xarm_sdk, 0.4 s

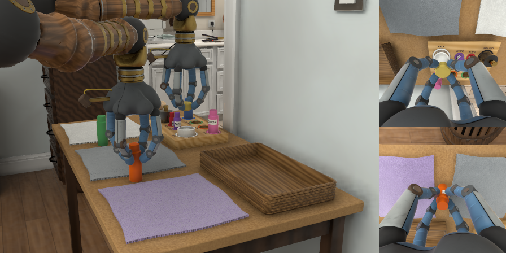R 437 -261 68, 0 0 -100, 70 71 0, 26, tips 0 -23 178, 22 0 179, -1 23 179, -24 0 178. L 670 -41 129, 0 0 -100, -71 70 0, 36, tips 0 28 179, 28 0 179, 0 -28 179, -28 0 179. Base. Camera 161 -1192 408, 40 88 -27, 91 -42 0
right.set_servo_cartesian([437.2, -261.4, 67.6, 179.9, 0.0, 135.2])
right.set_gripper_position(114)
right.move_thumb(0.0, -23.2, 178.1)
right.move_index(22.2, -0.2, 178.5)
right.move_middle(-0.6, 22.7, 178.8)
right.move_ring(-23.6, 0.3, 178.4)
left.set_servo_cartesian([670.0, -40.8, 129.0, 179.8, 0.1, -134.8])
left.set_gripper_position(157)
left.move_thumb(0.0, 27.8, 179.1)
left.move_index(27.8, 0.2, 178.5)
left.move_middle(0.3, -27.9, 179.2)
left.move_ring(-28.2, 0.0, 179.1)
base.move(0.0, 0.0, 0.0)

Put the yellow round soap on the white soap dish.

right.set_servo_cartesian([437.3, -261.2, 67.8, 180.0, 0.0, 135.2])
right.set_gripper_position(51)
right.move_thumb(0.0, -14.2, 173.5)
right.move_index(7.4, 1.4, 170.6)
right.move_middle(-0.4, 7.7, 170.7)
right.move_ring(-8.8, 0.2, 170.6)
left.set_servo_cartesian([670.5, -46.0, 90.3, 180.1, 0.0, -134.8])
left.set_gripper_position(93)
left.move_thumb(0.0, 16.6, 174.0)
left.move_index(14.6, 0.2, 172.1)
left.move_middle(-0.6, -11.5, 171.4)
left.move_ring(-13.9, 0.1, 172.1)
base.move(0.0, -0.1, 0.0)
